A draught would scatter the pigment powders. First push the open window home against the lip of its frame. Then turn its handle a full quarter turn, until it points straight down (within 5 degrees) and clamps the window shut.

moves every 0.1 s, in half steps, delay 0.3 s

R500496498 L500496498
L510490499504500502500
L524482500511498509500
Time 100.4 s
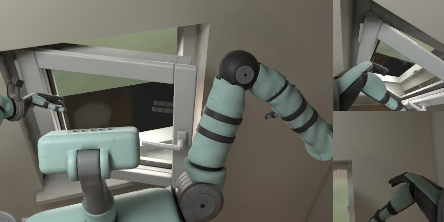C544 R581684456435547560544460580081t513490603i518589604m503590605e545632423 L435680447590538519534460415081t513510603i518411604m503411605e345675379

L542474504521496516500
L557466510526496523500
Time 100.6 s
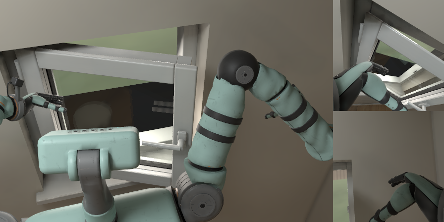C544 R581684457435547560544460580081t513490603i518589604m503590605e545632423 L436680447590539519535461415081t513510603i518411604m503411605e345675380

L563462516528496525500
L564464524530496525500
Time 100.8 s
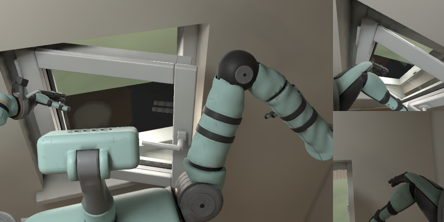C544 R581684457435547560544460580081t513490603i518589604m503590605e545632423 L439678447588542522537467413081t513510603i518411604m503411605e346674382

R500498496 L555472532530496523500
L541484534530494523500
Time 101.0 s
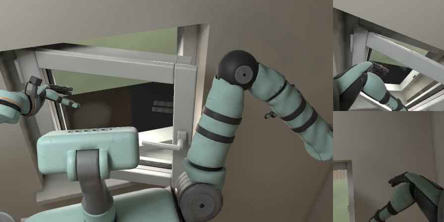C544 R581684457435547560544460580081t513490603i518589604m503590605e545632423 L445675449584547527541479411081t513510603i518411604m503410605e350669388

L525494533532494523500
L513502527532496523500
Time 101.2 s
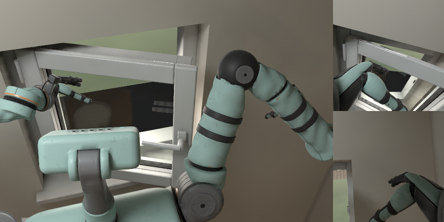C544 R582684457435547560544460580081t513490603i518589604m503590605e545632423 L452672453579552534543493410081t513510603i518411604m503410605e357665395

L506508523530496525500
L504514519530496525500
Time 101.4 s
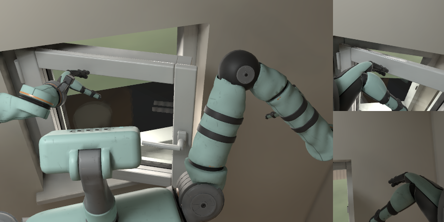C544 R582684457435547560544460580081t513490603i518589604m503590605e545632423 L457671458572555543545511411081t513510603i518411604m503410605e364661402

L504514519528496523500
L503512526526496521500
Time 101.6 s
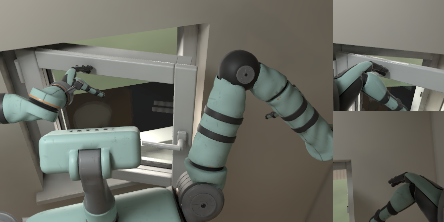C544 R582684457435547560544460580081t513490603i518589604m503590605e545632423 L458672462566556551545525414081t513510603i518411604m503410605e367662405

L505512535524496520500i501498499
L504512541522496520500i501497499
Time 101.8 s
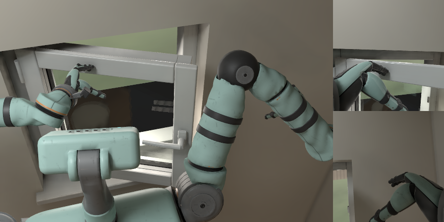C544 R581684456435547560544460580081t513490603i518589604m503590605e545632423 L458673463561556556543536417081t513510603i517412605m503410605e368662406

L502510544519496516500
L499510546515498514500i501497499m500497500
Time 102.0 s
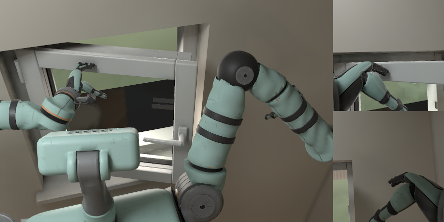C544 R581684456435547560544460580081t513490603i518589604m503590605e545632423 L458674466556554563542547422081t513510603i517413605m503412605e370664409

L498506544511500509500
L496504542507500507500i500501500m500496500
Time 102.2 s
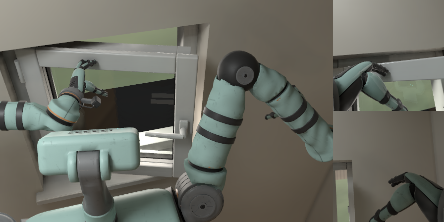C544 R582684456435547560544460580081t513490603i518589604m503590605e545632423 L458676471550552569539558428081t513510603i518411604m503413605e372667413

L494502536m501495499e505506507
L493500529e504502502
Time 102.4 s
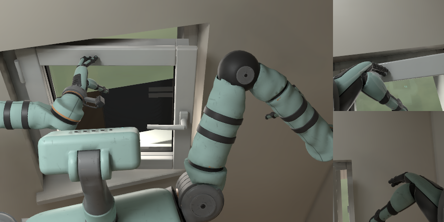C544 R582684456435547560544460580081t513490603i518589604m503590605e545632423 L458676475548551571537562431081t513510603i518410604m503413605e373668414

L494496523e502504502
L494496520e502502502
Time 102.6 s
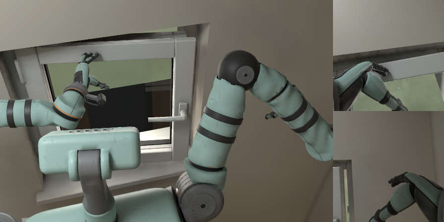C544 R582684456435547560544460580081t513490603i518589604m503590605e545632423 L458677480546551573535565432081t513510603i518412604m503412606e373670415

L494496516m500497500
L495496512
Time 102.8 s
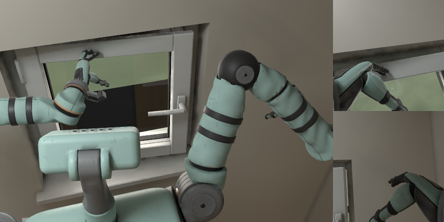C544 R582684456435547560544460580081t513490603i518589604m503590605e545632423 L458677484547551572535564432081t513510603i518414605m504410605e374670416

L495498510
L495498508
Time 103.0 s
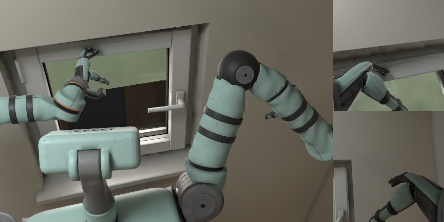C544 R582684456435547560544460580081t513490603i518589604m503590605e545632423 L457677485547551572535564432081t513510603i518414605m504410605e374670416

L495498506m499498500
L497498506
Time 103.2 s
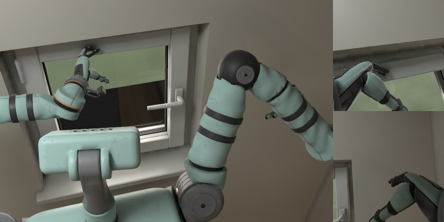C544 R582684456435547560544460580081t513490603i518589604m503590605e545632423 L457677487547551572535564432081t513510603i518414605m504410605e374670416

L497498508
L495500510500500500500m499496499
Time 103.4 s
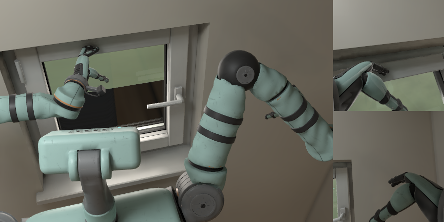C544 R582684456435547560544460580081t513490603i518589604m503590605e545632423 L457677488547551573535565432081t513510603i518414605m504411606e374671416

L495500512
L497500514
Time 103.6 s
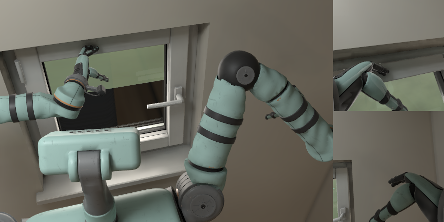C544 R582684456435547560544460580081t513490603i518589604m503590605e545632423 L457677488546550573536565433081t513510603i518414605m504412606e374671417

L497502512m498493499
Lm498491499
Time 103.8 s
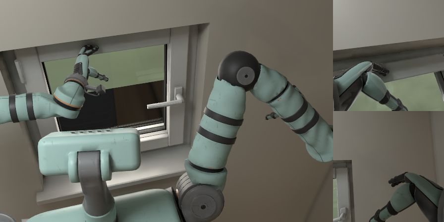C544 R582684456435547560544460580081t513490603i518589604m503590605e545632423 L456677488546550573535565433081t513510603i518414605m504413606e374671417

L497502512m498490499
hold
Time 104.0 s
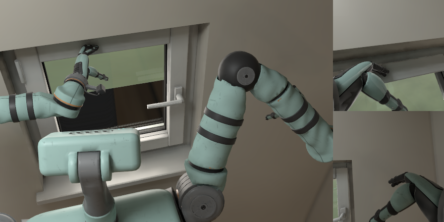C544 R582684455435547560544460580081t513490603i518589604m503590605e545632423 L456676488546550574536566433081t513511603i518414605m504414605e374671417

Lm498489498
Rm500499500 Lm498488498
Ri498500500m500484499 Lm498487498
Ri496500500m500463488
Ri496500500m501452468 Lm498486497
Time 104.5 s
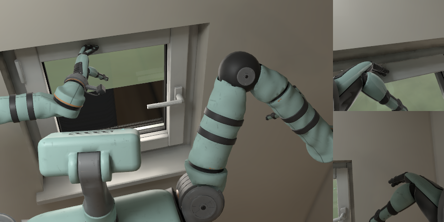C544 R582684455435547560544460580081t513490603i518589604m503589605e545632423 L456676488546550574536566433081t513511603i518414605m504414606e374671417

Ri497500500m502463463 Lm498485497
Rm501483472
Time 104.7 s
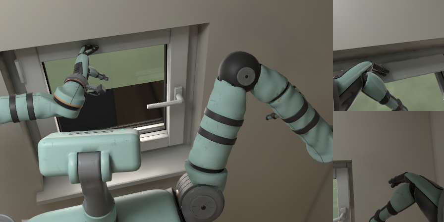C544 R582684455435547560544460580078t513490603i516589604m503573604e545632423 L457676488546550574536566433081t513511603i518414605m504414606e374671417

Lm498484497
Rm500498494
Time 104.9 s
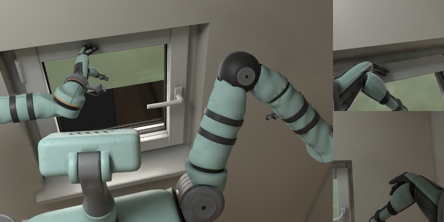C544 R582684455435547560544460580065t513490603i514589604m504546586e545632423 L457676488546550574536566433081t513511603i518414605m504414606e374671417

Rm500500496 Lm498483496
R495494512498504500500t500506501i500495501 L495502514
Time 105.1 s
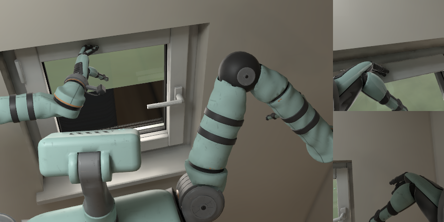C544 R582684455435547560544460580061t513490603i513589604m505537568e545632423 L457676488546550574536566433081t513511603i518414605m504414606e374671417

R494488516494508499500t500511501i500489501 Lm498482496
R490482519490512499500t500512501i500488501
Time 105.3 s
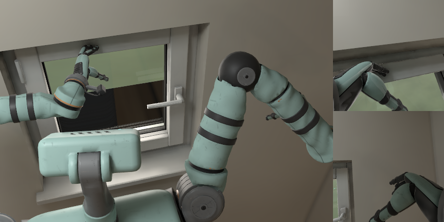C544 R582684455435547560544460580060t513489603i513589604m505536565e545632423 L457676488546550573536565433081t513511603i518414605m503413606e374671417

R485476525488518499500t500513500i500487500 Lm498482495
R479470530486524497500i500497500 Lm498481495
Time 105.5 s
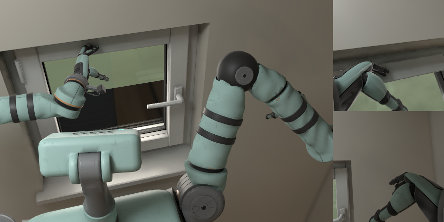C544 R582683456436548561546460580056t513492604i513586605m505537563e544632424 L457676488546550573536565433081t513511603i518414605m503413606e374671417

R470468535484526494500t500509500i500490500m501500499
R460468540485528492500t500503500i500497500
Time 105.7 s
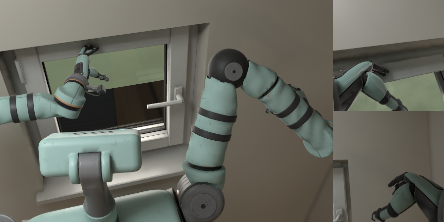C544 R582681457440550562550464578044t513500605i513577605m505537563e539633428 L457676488546550573536565433081t513511603i518414605m503412606e374671417

R448470543485528488500t500507500i500493500m500500499e387588563 Lm499480494
R433474546488526483500t501519498i501483498m500500498e383602549
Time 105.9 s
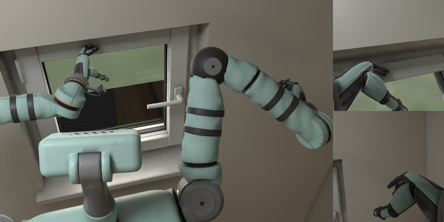C544 R579677460449556565559468574035t513507604i513573605m505537563e525640439 L457676488546550573536565433081t513511603i518414605m503412606e374671417

R423478549492524479500t500503500i500496500m500500501
R415486550496518476500t500496500i500504500m500500501 Lm498479494
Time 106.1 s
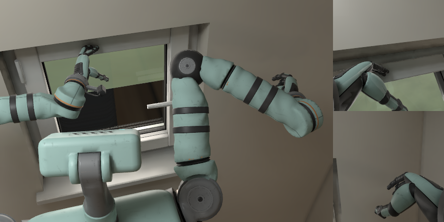C544 R574674464459562566565470569030t513510604i513569605m505537562e512650446 L457677488546550573536565433081t513511603i518414605m503412606e374671417

R411496551499512472500i499510501
R411506549499508470500e447666511 Lm497478493
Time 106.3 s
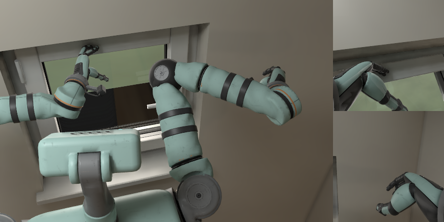C544 R569672467467566567569468565017t513519604i514560605m505537561e506656449 L457677488546550573536565433081t513511603i518414605m504412606e374671417

R411512549501504470500e483672506
R413518550503500470500e522674504
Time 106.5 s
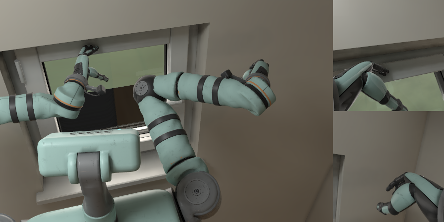C544 R560671472479570568569461561024t513514604i513565605m505537562e495673453 L457677488546550573535565433081t513511603i518414605m504412606e374671417

R415526550505496468500t500499500e555666497 Lm497478493
R419536548505490468500e562648486 Lm497477493
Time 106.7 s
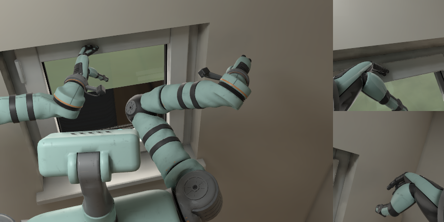C544 R548673478492572569565452559029t513511604i513569606m505537562e488701455 L457677488546550573535565433081t513511603i518414605m504412606e374672417

R423542545505488470500e578628482 Lm497477492
R426546541505484470500e614614483 Lm496476492
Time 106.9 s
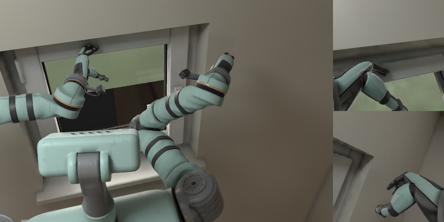C544 R539675482501572570558443558029t513511604i513569606m505537562e494720454 L457677488546550573535565433081t513511603i518414605m504412606e374671417

R428556539505480472500e636596481
R435566532504478476500e612580467
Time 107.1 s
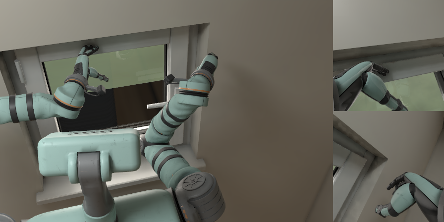C544 R531680487506570571549436559030t513510604i513569606m505537562e501734452 L457677488546550573535565433081t513511603i518414605m504412606e374671417

R439572526502476476500e575572451 Lm496476492
R442572520504474478500e554568441 Lm497476492
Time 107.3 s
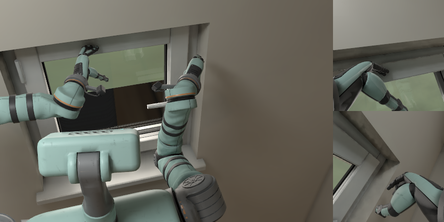C544 R525684489509568573541431560030t513510604i513569606m505537562e508740451 L457677488546550573535565433081t513511603i518414605m504412605e374671417

R442574514504472482500e545566434
R447576509504470484500e528566424 Lm498475491
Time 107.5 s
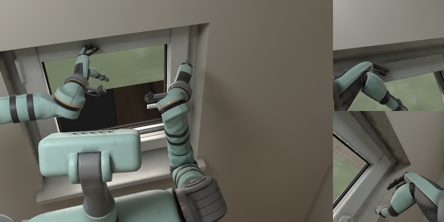C544 R517694492509566574527426562030t513510604i513569606m505537562e523753445 L457677488546550573535565433081t513511603i518414605m503411605e374671417

R449576505504470484500
R454574501503470486500
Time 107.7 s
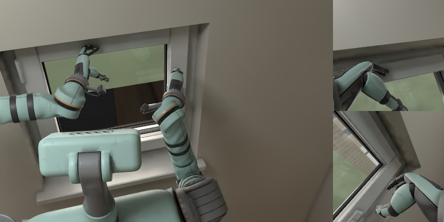C544 R512700493507565576518424563030t513510604i513569606m505537562e526757441 L457677488546550573535565433081t513511603i518414605m503411605e374671417

R460568500503472488500
R466556501503476490500e519530434 Lm498475491
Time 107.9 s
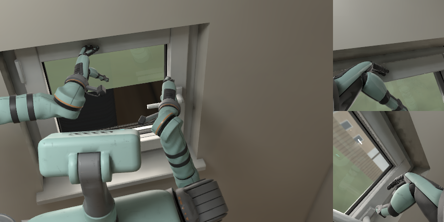C544 R506708493502564577507423564030t513510604i513569606m505537562e529764433 L457677488546550573535565433081t513511603i518413605m503411605e374671417

R474544501501482492500e505522446
R481528504500490496500e503512466 Lm498475491
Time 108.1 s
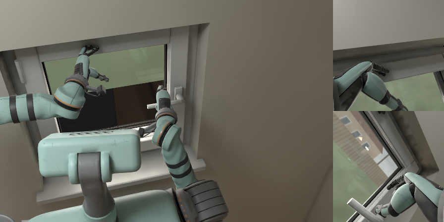C544 R501716492497563578496422563030t513510604i513569606m505537562e532770424 L457677488546550573535565433081t513511603i518413605m503411605e374671417

Re503506486
R495502508500498500500 Lm498474491
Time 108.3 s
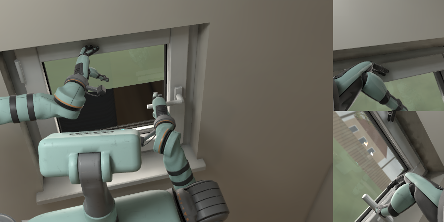C544 R497723491492562578488422561030t513510604i513569606m505537562e534774414 L457677488546550573535565433081t513511603i518413605m503411605e374671417

hold
Rt500501500
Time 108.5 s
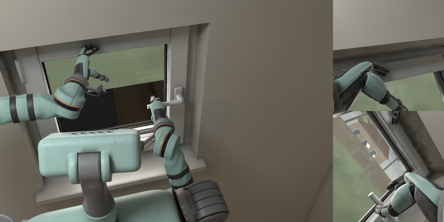C544 R497725491491562578486422561030t513510604i513569606m505537562e534775412 L457677488546550573535565433081t513511603i518413605m503411605e374671417

R496508518501498494500t500505500i500495500
R491520533503496488500e503502494 Lm498474490
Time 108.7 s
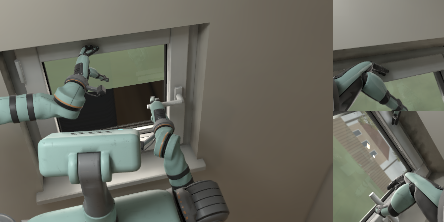C544 R496725491490562578486422561030t513510604i513569606m505537562e534775412 L457677488546550573535565433081t513511603i518413605m503411605e374671417

R490528545503496490500t500505500e491506491
R491532549t500504500i500494500e483506490
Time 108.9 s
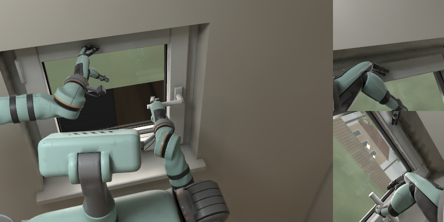C544 R496725491491562578484422560029t513511604i513568606m505537562e535775412 L457677488546550573535565433081t513511603i518413605m503411605e374671417

R492530543t500504500i500494500e481504490
R492522535t500504500i500494500e484502494
